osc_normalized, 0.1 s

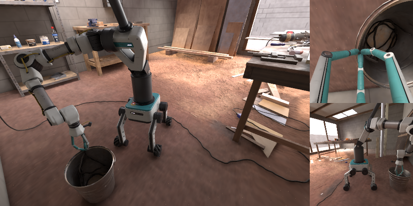R 514 -224 273, -1 -1 -100, 89 45 -1, 4, tips 0 -13 200, 6 1 201, -6 1 201. Base. Camera 979 438 1009, -81 -28 -52, -31 95 -3

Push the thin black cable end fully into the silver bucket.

[0.048, 0.057, -0.024, -0.007, -0.003, 0.014, 0.79, 0.000, 0.015, -0.006, -0.012, -0.004, -0.007, 0.013, -0.010, -0.013, 0.000, 0.000, 0.000]
